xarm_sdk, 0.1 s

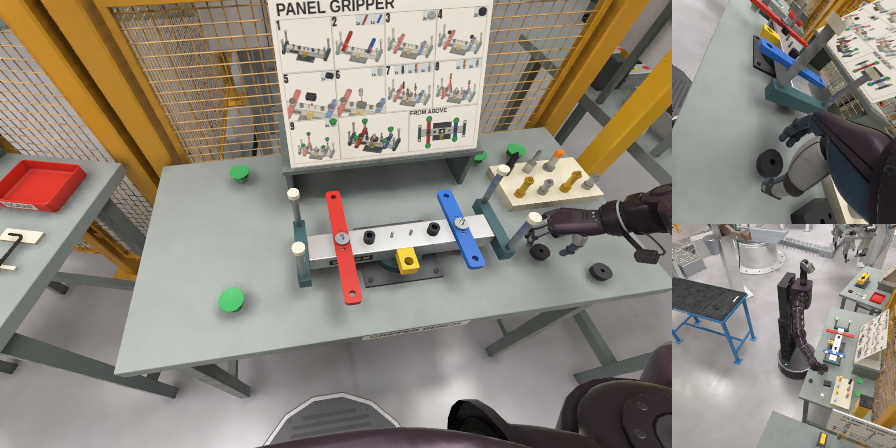R 397 -508 34, 0 -1 -100, 57 82 0, 52, tips 12 7 104, 20 71 105, 5 72 105, -9 34 56, -18 33 50. Base. Head -8 55. Camera 121 -14 607, 57 -8 -82, -14 -99 0
arm.set_servo_cartesian([396.8, -508.1, 34.2, -179.8, 0.3, 145.3])
arm.set_gripper_position(551)
arm.move_thumb(12.4, 6.8, 104.4)
arm.move_index(19.9, 71.4, 105.4)
arm.move_middle(5.2, 71.9, 104.9)
arm.move_ring(-8.6, 33.6, 55.6)
arm.move_little(-17.6, 33.2, 49.9)
base.move(0.0, 0.0, 0.0)
head.move(-8.1, 55.0)

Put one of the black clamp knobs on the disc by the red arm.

arm.set_servo_cartesian([399.2, -508.8, 13.4, -179.8, 0.2, 144.8])
arm.set_gripper_position(448)
arm.move_thumb(12.5, 11.8, 104.4)
arm.move_index(19.9, 66.4, 105.4)
arm.move_middle(5.2, 66.9, 104.9)
arm.move_ring(-8.6, 33.6, 55.5)
arm.move_little(-17.2, 33.2, 50.1)
base.move(0.0, 0.1, 0.0)
head.move(-8.0, 54.9)
